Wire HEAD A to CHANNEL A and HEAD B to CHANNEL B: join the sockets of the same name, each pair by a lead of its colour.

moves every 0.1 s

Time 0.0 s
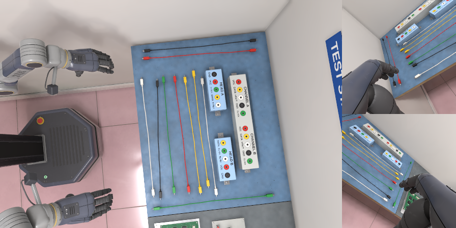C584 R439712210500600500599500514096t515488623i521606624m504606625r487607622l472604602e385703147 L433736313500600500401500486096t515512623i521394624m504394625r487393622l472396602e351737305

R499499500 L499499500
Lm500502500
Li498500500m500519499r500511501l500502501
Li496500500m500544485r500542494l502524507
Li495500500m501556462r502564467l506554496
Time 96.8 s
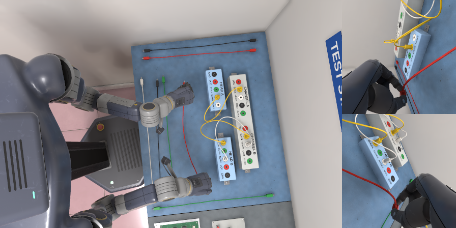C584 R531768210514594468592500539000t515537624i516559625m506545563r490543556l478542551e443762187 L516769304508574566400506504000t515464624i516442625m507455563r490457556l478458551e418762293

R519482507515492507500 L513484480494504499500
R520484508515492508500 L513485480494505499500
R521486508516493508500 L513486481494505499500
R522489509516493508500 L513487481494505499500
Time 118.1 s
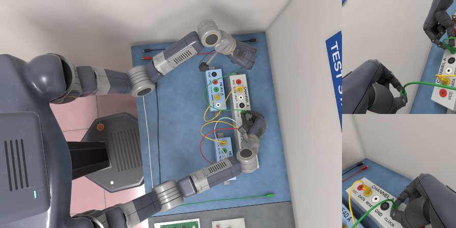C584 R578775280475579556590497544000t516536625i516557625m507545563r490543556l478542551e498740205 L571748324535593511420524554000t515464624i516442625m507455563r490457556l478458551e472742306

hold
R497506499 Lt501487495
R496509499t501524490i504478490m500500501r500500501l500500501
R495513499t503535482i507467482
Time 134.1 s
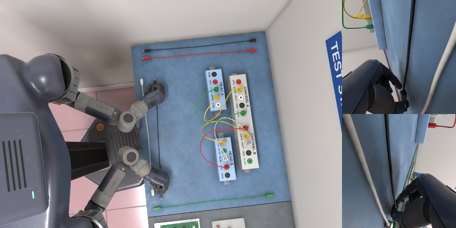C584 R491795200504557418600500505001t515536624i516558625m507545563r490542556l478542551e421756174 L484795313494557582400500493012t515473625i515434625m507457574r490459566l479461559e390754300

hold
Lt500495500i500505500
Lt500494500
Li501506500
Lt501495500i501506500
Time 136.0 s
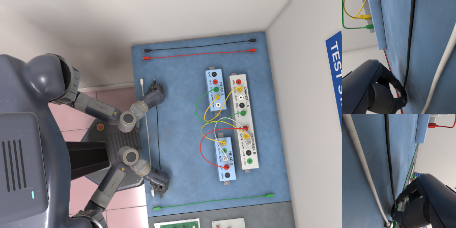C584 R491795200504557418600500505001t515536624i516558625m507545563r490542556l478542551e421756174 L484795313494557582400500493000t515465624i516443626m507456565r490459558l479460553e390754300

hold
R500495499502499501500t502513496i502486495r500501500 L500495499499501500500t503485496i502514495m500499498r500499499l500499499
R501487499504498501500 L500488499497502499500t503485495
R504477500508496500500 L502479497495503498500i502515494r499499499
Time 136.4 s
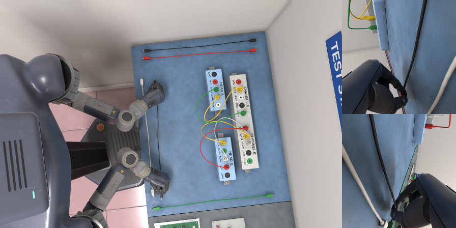C584 R492791200506561421600501508001t515536624i516557625m507545563r490543556l478542551e420755173 L484792312496560580400501495000t515464624i516443626m507455563r490458557l478459551e389754300

R507471500511494500500 L505473494495503498500r499499499
R511469501514493501500 L510470490495503498500
R516468502516493502500 L514471487494504498500
R521469502516492503500 L516473485494504499500
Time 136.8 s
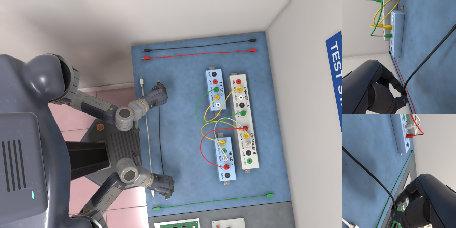C584 R498778201511577438598500518001t515536624i516557625m507545563r490543556l478542551e415753171 L490779307503567574400503500001t515465624i516443626m507455563r490457556l478458551e390754300

R524472503516492503500 L518476484494504499500
R526475504517492503500 L519478483494504499500
R528477504517492504500 L520480481494504499500
R529479504516491505500 L521482480494504498500
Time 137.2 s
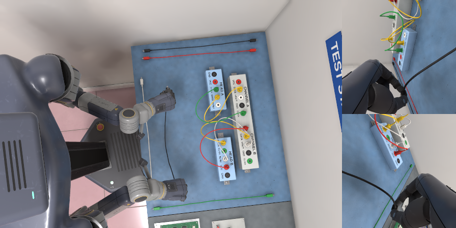C584 R510768203512591461595500530001t515536624i516557625m507545563r490543556l478542551e419756178 L499770299508573567400506506001t515465624i516443626m507455563r490457556l478458551e401759298

R530481505516491505500 L521483480495504498500
R532483506516492505500 L522484480495504499500
R533486506516492506500 L522486480494504499500
R533488506516491507500 L522487479493504499500
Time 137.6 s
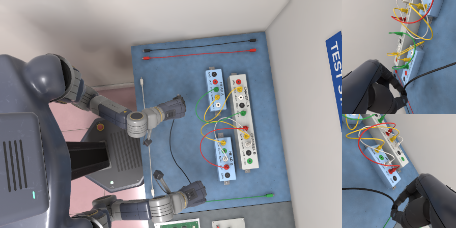C584 R525761207507599485591500542001t515536624i516557625m507545563r490543556l478542551e440762188 L509763290514579560401508512001t515465624i516443626m507455563r490457556l478458551e415762295

R533490506516491507500 L522487478494504499500
R534492506516491508500 L522488478494504499500
R535495506516492508500 L522489478494505499500
R535499507515492508500 L523490479494505499500
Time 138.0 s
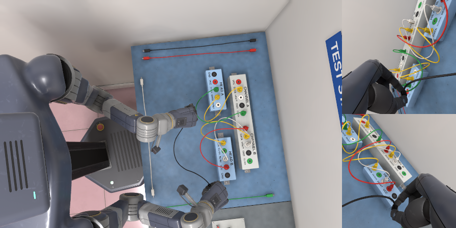C584 R540759210495599509584499554001t515535624i516557625m507545563r490543556l478542551e464760191 L520759279518584552402510518001t515465624i516443626m507455563r490457556l478458551e430762292

R535502507514492509500 L523491479494504499500
R534507506514492509500 L523492479493504499500
R533513506514492509500 L523492478493505499500
R529519505513492510500 L523493478494505499500
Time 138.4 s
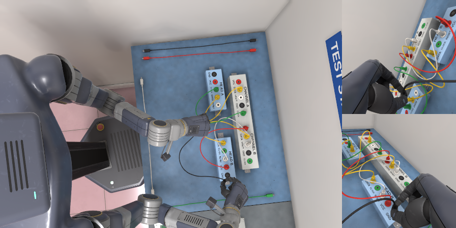C584 R555763214478593528577499564001t515535624i516557625m507545563r490543556l478542551e481754191 L531755269522588542404513523001t515465624i516443626m507455563r490457556l478458551e442760289

R525525504513492510500 L523495478494504500500
R518529503511493509500 L524497478494504500500
R511529502509495508500 L523498479494505499500
R504524502506496506500 L517502484494505499500
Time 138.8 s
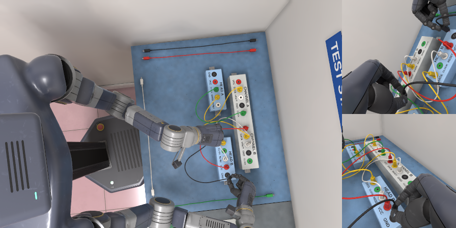C584 R562775215461583540570498572001t515535624i516557625m507545563r490543556l478542551e491748189 L542755259525591533405515528001t515465624i516443626m507455563r490457556l478458551e451756286

R501517501503498503500 L511505490494504500500
R499509501501499501500 L505503496496503500500
R498502501500500500500 L501500500
hold
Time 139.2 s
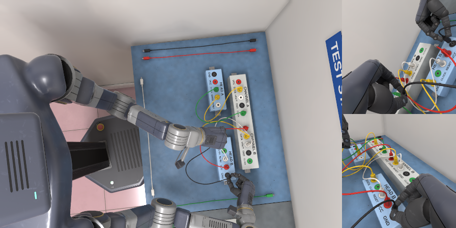C584 R562778215459582541569498573001t515535624i516557625m507545563r490543556l478542551e493746188 L545756257525593528406516531001t515465624i516443626m507455563r490457556l478458551e453756286

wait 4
R498499501 L498499501
hold
hold
hold
R498501501
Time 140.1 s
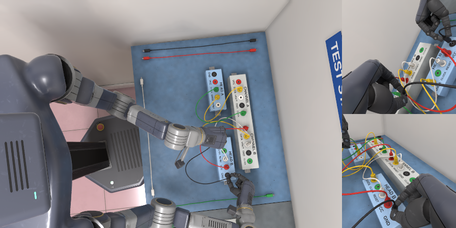C584 R562778216459582541569498573001t515535624i516557625m507545563r490543556l478542551e492747188 L545756257525593528406517531001t515465624i516443626m507455563r490457556l478458551e453756286

R497502501
R498504501
R499505501
R498504501
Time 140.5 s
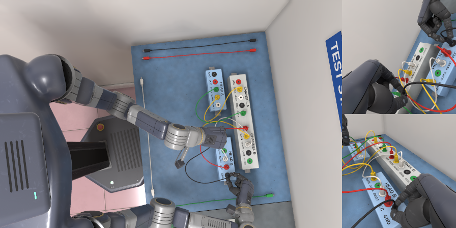C584 R562780216459582541569498573001t515535624i516557625m507545563r490543556l478542551e492747188 L545756257525593528406517531001t515465624i516443626m507455563r490457556l478458551e453756286

R498504500
hold
hold
R498502501
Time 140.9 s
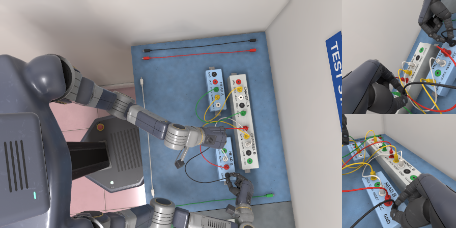C584 R562781216459582541569498573001t516536624i516557625m507545563r490543556l478542551e492747188 L544756257525593528406517531001t515465624i516443626m507455563r490457556l478458551e453756286

hold
Rt502517494i503483493 L499499500
R497504501t503528487i505472486m500500501r500500501
R497508501t504535482i507466481
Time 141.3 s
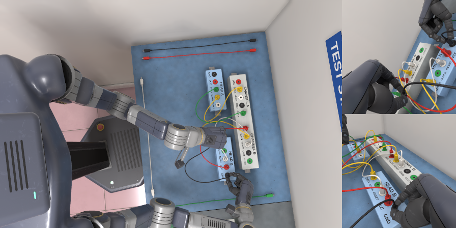C584 R562781216460582541569498573000t516536624i517557625m507545563r490543556l478542551e492747188 L544756257526593528406517531001t515465624i516443626m507455563r490457556l478458551e453756286

R497511501i507466480
R496512500i507465480m500500499r500500499
R495512500
R494512501
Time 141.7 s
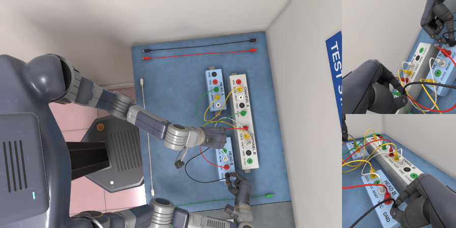C584 R562783215460582541569497572000t516537624i516557625m507545563r490543556l478542551e491747188 L544756257526593528406517531001t515465624i516443626m507455563r490457556l478458551e453756286

R495512502
hold
hold
hold
R496509501t502526488i505473486 L506493499496499502500
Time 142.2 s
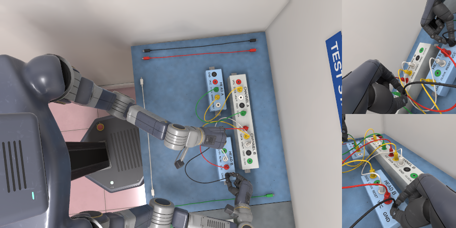C584 R562783215460582542569497572000t517537623i516557625m507545563r490543556l478542551e492747188 L544756257526593527406517531001t515465624i516443626m507455563r490457556l478458551e453756286

R496507501t501509497i502490497 L514486496491499504500
R497503500t500499500i500501500 L521484494488498506500
R497498500499499500500t500498500i499502500 L525486492486498507500
R499490499499499498500t500497500i499503500 L527488491486498506500
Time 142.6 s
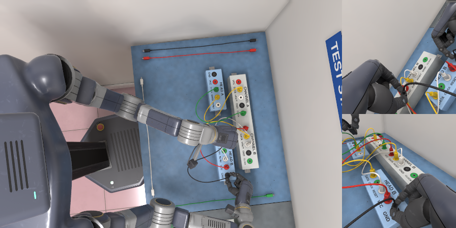C584 R562783215460582540568498573002t517536624i516560626m507545563r490543556l478542551e492747188 L553751254517598512404513526001t515465624i516443626m507455563r490457556l478458551e464749283

R502480497499499496500t500496500i499503500 L528491491485498506500
R506469496498498493500t499493500i499506499m500499505r500498504l500499501 L528494490485498506500
R509463495497497490500i499504500m500499504r500499504l500498505 L528498491485497505500
R513461495498497489500t499496501m499499508r500498507l500499504 L528504491485497505500
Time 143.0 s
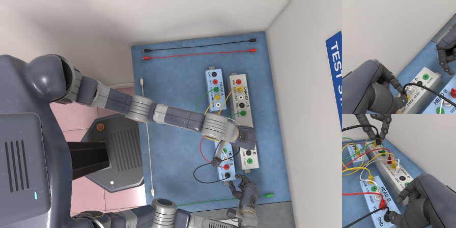C584 R565771213467587537566493575010t516529624i515565625m507544566r490541559l478540553e494746188 L566748248507599490402509520001t515465624i516443626m507455563r490457556l478458551e474741280

R517461495498497488500m499500505l500499503 L527509492485497504500
R521462496498497488500r500500504l500500502 L525515493484497504500
R524465496498497489500t499500500m500501503r500500502 L522520494484496504500
R529471498498498489500m500500502r500500502l501500502 L517525496485496504500
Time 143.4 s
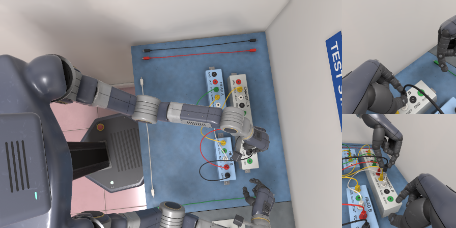C584 R575755211482593533560484578012t516528625i515566626m506544571r490541564l478540556e501739186 L578754244500594467401505514001t515465624i516443626m507455563r490457556l478458551e479735279

R534477499499499488500m500500502 L513529498485496504500
R535488501499499488500m500500502r500500502l500500502 L509531500485496503500
R533498502499498488500m500500502l500500502 L504531501487497502500
R523507503499499488500 L501525502491497501500
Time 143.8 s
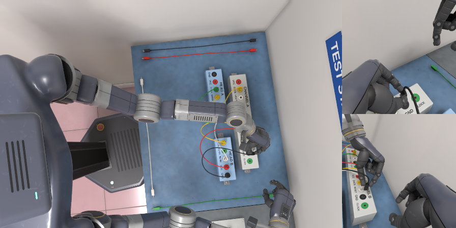C584 R592749211498595531554475580012t515528624i515566626m506544573r490541566l478540559e509728185 L582767242497585447400502508001t515465624i516443626m507455563r490457556l478458551e480734280

R512512502499500489500 L500517502495498501500
R503509502499500493500r500499500 L498508501
R499502501
hold
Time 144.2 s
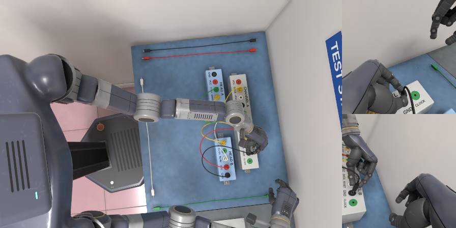C584 R596753211507595530551471581012t515528624i515566626m506543574r490540566l478540559e508730185 L583772242497582443400501506001t515465624i516443626m507455563r490457556l478458551e480734281

hold
L499500501
hold
L498501501
